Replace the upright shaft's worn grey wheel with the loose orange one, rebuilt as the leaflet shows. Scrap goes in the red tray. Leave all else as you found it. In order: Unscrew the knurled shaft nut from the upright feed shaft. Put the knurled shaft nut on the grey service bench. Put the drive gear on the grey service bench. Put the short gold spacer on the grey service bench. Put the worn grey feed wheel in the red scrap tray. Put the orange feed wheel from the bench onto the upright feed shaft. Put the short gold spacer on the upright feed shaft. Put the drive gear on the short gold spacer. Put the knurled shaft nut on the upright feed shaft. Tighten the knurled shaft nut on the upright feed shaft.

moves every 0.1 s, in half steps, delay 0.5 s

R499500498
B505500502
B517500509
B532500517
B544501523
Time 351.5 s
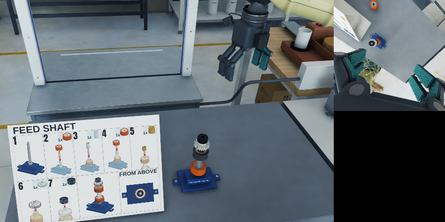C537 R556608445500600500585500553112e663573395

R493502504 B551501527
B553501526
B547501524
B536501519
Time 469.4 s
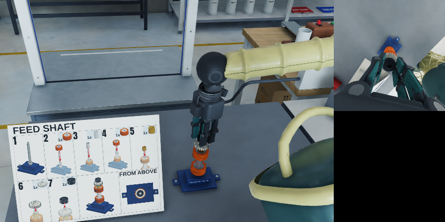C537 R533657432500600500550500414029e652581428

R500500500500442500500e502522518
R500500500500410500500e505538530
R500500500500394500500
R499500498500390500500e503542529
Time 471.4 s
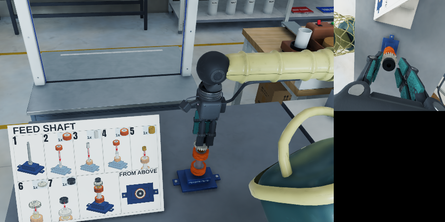C537 R533656432500600500480500598043e652606445

R499500498500394500500e498522511
R499500498500396500500
R500500500500396500500
R500498500500396500500e497520509
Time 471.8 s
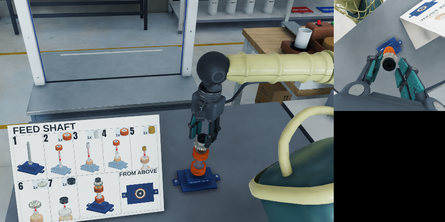C537 R533656432500600500417500556043e652611448

R499500498502396499500
R498500501502396499500
R499500498500402500500e496518508
R501500497500438500500
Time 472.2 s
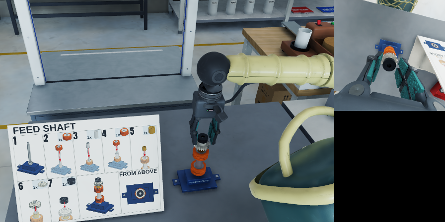C537 R533657432500600500402500480043e651615450

R500500500
hold
hold
R499500498499508498477
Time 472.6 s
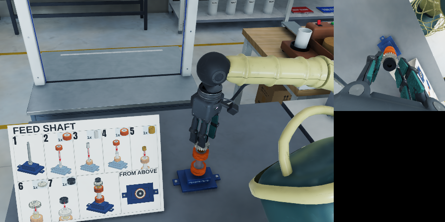C537 R533656432500600501453500412043e650620452

R500500500499522498500
R500500500500554500500
R500500500501586502500e504488492
R500500500500602500500
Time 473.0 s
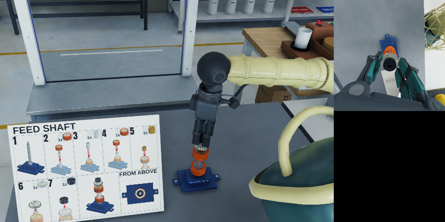C537 R533656432500600500470500405043e650620452

R500500500500604500500e502484492
R499500498500604500500
R499500498500604500500
R499500498500606500500e504484492
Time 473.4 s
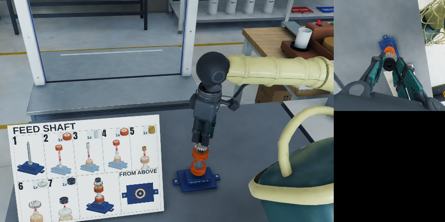C537 R533657432500600500451500413029e650619452

R499500498500606500500
R499500498501604502500
R499500498501604502500e505482489
R497500499500604500500
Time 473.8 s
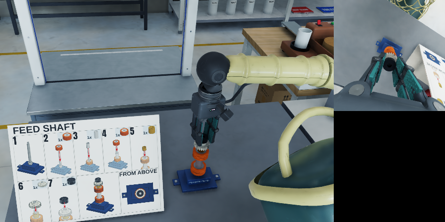C537 R533657432500600500404500472029e651615450

R497500499500604500500e503482491
R497500499501604502500
R497500499501606502500
R497500499501606502500e504478488
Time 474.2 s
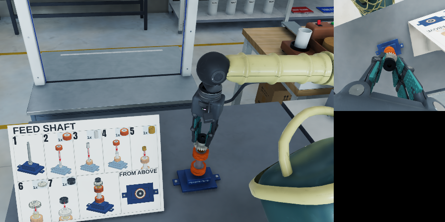C537 R533657432500600500413500549029e652611448

R497500499500604500500
R497500499500604500500e503476486
R497500499501604502500
R498500501501604502500e503476483
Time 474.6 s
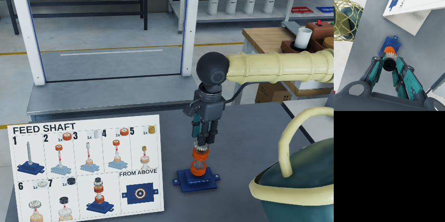C537 R533657432500600500482500598029e652605444

R498500501500604500500
R498500501500606500500e501472483
R497500499501608502500
R498500501501608502500e500468478
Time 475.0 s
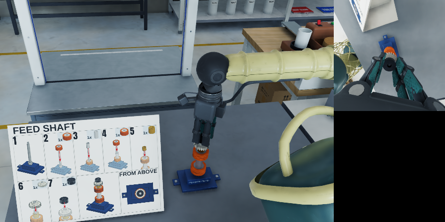C537 R533657432500600500557500582029e653600441

R498500501500610500500
R498500501500610500500e498462472
R497500499501610502500e497462471
R498500501501602502500
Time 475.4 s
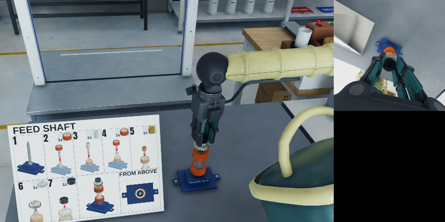C537 R533657432500600500596500527029e653596439

R498500501500564500500e497474481
R498500501502522499500
hold
hold
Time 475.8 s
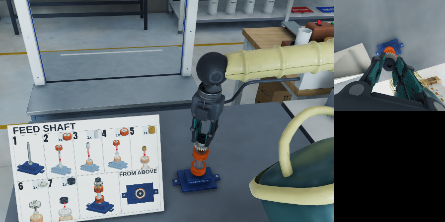C537 R533657432500600500585500448029e653588433

R498500501501492502514
R498500501501478502500
R497500499502442499500e501522519
R499498498502408499500
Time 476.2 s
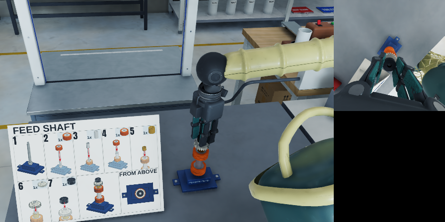C537 R533657432500600500550500414029e652582429

R500500500500392500500e504544531
R500500500500390500500
R500500500500390500500e502540528
R499500498500390500500
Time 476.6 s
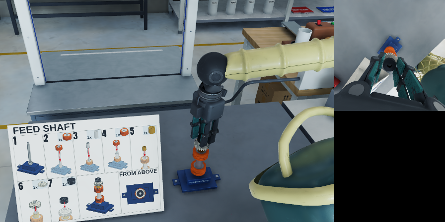C537 R533657432500600500556500417041e652583429

R499500498502392499500e498534523
R499500498502394499500
R499500498499396498500e499530520
R500500500499396498500
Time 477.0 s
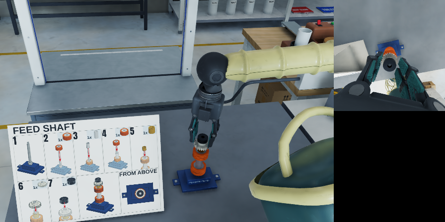C537 R533657432500600500599500488043e653593437

R500500500500396500500e497528517
R499500498500396500500
R499500498502396499500e496524515
R499500498502396499500
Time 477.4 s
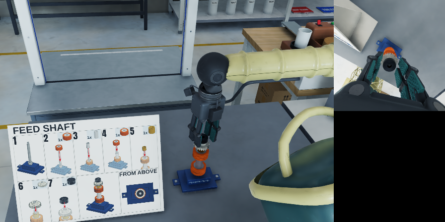C537 R533657432500600500583500556043e653598440

R500500500500396500500
R500500500500396500500e499524513
R500500500500396500500
R499500498500396500500e496522512
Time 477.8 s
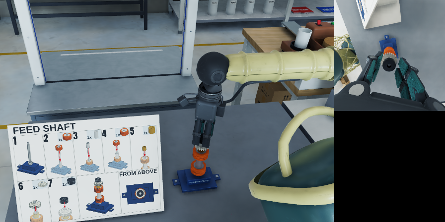C537 R533657432500600500510500600043e652605445

R499500498502396499500
R499500498502396499500e493522512
R499500498499396498500
R500500500499394498500
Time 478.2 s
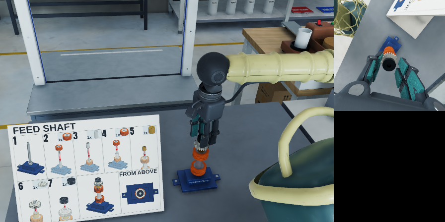C537 R533657432500600500436500577043e652610447

R500500500500396500500
R499498498500396500500e495520511
R499500498500396500500
R498500501500396500500
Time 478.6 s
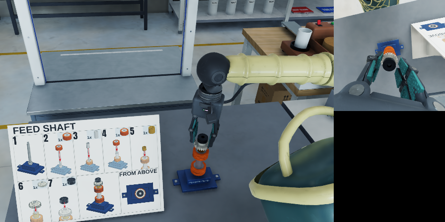C537 R533657432500600501402500519043e651613449

R500500500500402500500e496518508
R499500498500438500500
hold
hold
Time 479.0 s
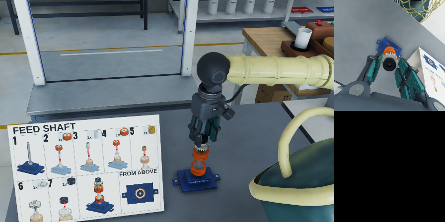C537 R533657432500600500417500444043e650617451

hold
R500498500500508500477
R500500500500522500500
R501500497500554500500
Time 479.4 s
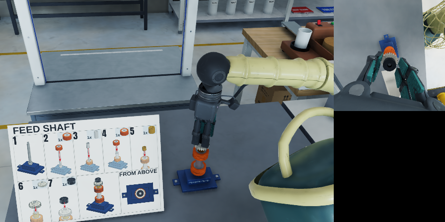C537 R533657432500600500469500405043e650621453

R500500500502586499500e499488496
R500500500500602500500
R500500500500604500500
R499498498500606500500
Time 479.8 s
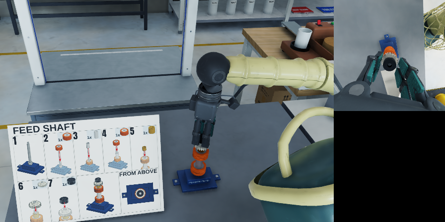C537 R533657432500600500467500405043e650620452

R499498498500604500500e502484492
R499498498500604500500
R499498498500604500500
R499498498500604500500e502480492
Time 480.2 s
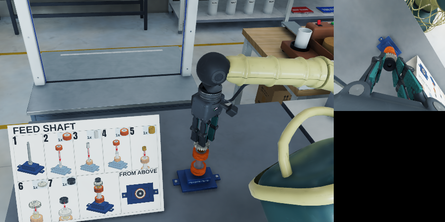C537 R533657432500600500422500437028e650618451

R499498498500606500500
R497498499500606500500
R497498499500604500500e502482489
R497498499500604500500
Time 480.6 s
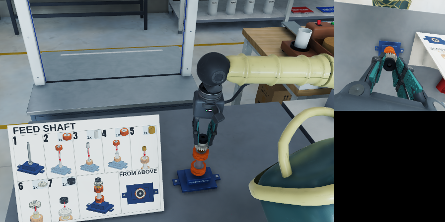C537 R533657432500600500401500511028e651614449

R497498499500604500500
R497498499501604502500e502478489
R497498499501604502500
R497498499500604500500e504478488
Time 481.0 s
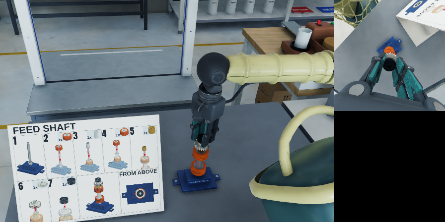C537 R533657432500600500446500584028e652608446

R497498499500604500500
R498498501501604502500
R498498501501606502500e503474483
R498498501501608502500
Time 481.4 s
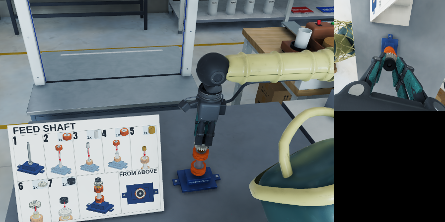C537 R533657432500600500511500599028e653605444

R497498499500610500500e502470482
R497498499498612501500
R497498499498612501500e500464474
R497498499501610502500
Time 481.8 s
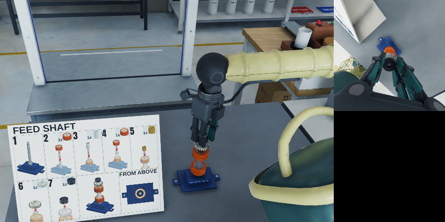C537 R533657432500600500578500563028e653599441

R498498501500594500500e499468477
R497498499500570500500
R497498499500560500500
R497496499501558502500e498476482
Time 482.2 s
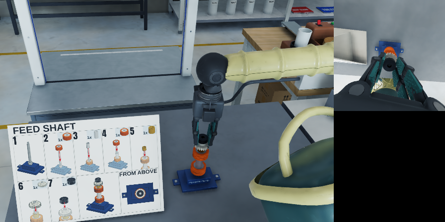C537 R533657432500600500598500479030e653591435

R497494499503536501500
R497492499
hold
hold
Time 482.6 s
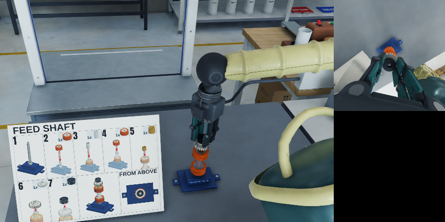C537 R533657432500600500572500430029e653586432

R497492499500502500517
hold
hold
hold
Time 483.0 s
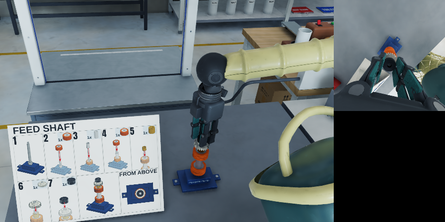C537 R533657432500600500552500414029e652583429

hold
hold
R502482499500500500534
R502460496
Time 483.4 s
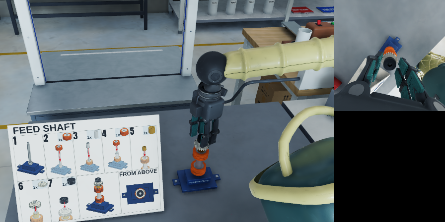C537 R533656432500600500551500414046e652582429

R509434484e516496485
R518420469e526522502
R534422451e536544515
R544436440e538534506
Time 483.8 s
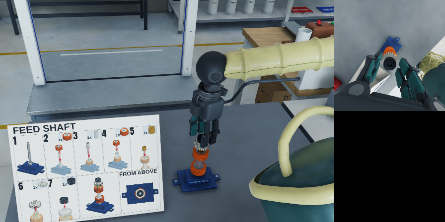C537 R533656432500600500551500414046e652582429

R537454447e527524501
R522470461e514522507
R509488482e504516509
hold
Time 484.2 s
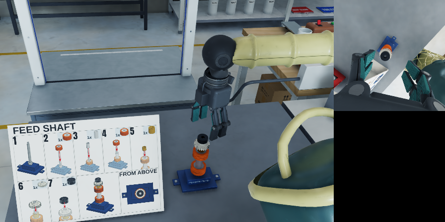C537 R536641427500600501551500414080e655583427

hold
hold
hold
hold
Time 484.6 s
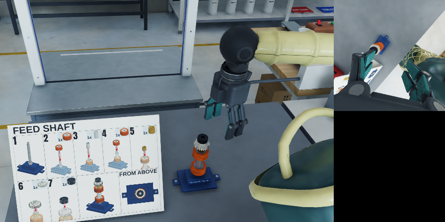C537 R543632418500600501551501414080e662590429

hold
hold
hold
hold
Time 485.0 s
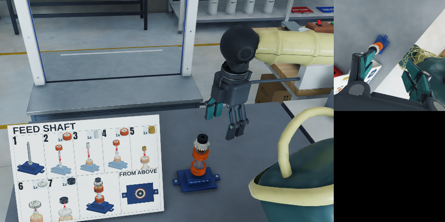C537 R543632418500600500551500414080e662590429

hold
hold
hold
hold
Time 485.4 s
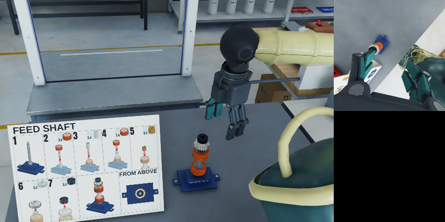C537 R543632418500600500551500414080e662590429

hold
hold
hold
hold
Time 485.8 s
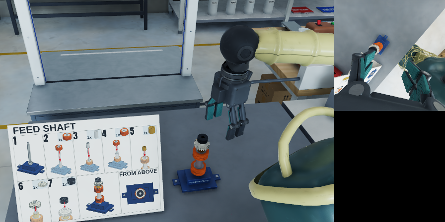C537 R543632418500600500551500414080e662590429

done
